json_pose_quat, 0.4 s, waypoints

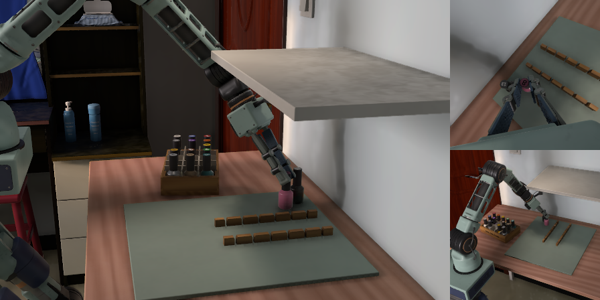R 684 -108 95, 44 -37 -82, -63 -77 1, 20. Base. Camera 290 -1277 536, 20 93 -30, 98 -21 0
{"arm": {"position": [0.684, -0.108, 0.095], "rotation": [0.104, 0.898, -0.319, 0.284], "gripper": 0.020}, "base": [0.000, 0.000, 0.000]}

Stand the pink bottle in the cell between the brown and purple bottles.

{"arm": {"position": [0.672, -0.094, 0.130], "rotation": [0.100, 0.898, -0.320, 0.284], "gripper": 0.012}, "base": [-0.001, 0.001, 0.000]}
